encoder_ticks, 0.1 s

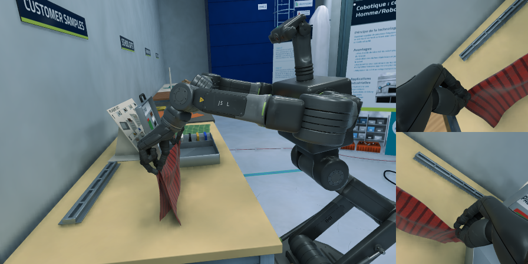R joints 112 12 -92 89 66 -92 90, 560 10 971, 2 -1 -100, 97 -24 2, 0, tips 14 40 123, 23 51 125, 3 49 124, -10 42 56, -22 42 51. L joints 110 50 -92 87 82 -64 27, 620 258 971, 1 0 -100, -97 24 -1, 0, tips 14 -41 123, 23 -43 123, 2 -47 124, -10 -43 56, -22 -42 51. Torso joints 202. Base. Camera 568 915 1245, -10 -96 -26, -99 13 -7
3320,2185,1005,3065,2794,1005,3071,0,14,40,123,23,51,125,3,49,124,-10,42,56,-22,42,51,3305,2620,997,3043,2978,1325,2351,0,14,-41,123,23,-43,123,2,-47,124,-10,-43,56,-22,-42,51,202,0,0,2048

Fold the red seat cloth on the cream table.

3326,2171,1006,2991,2798,978,3078,0,18,62,114,20,38,120,5,39,119,-10,43,56,-21,41,51,3279,2504,1035,2845,3049,1340,2172,0,18,-62,114,19,-35,119,5,-38,119,-11,-43,56,-21,-41,51,202,0,0,2048
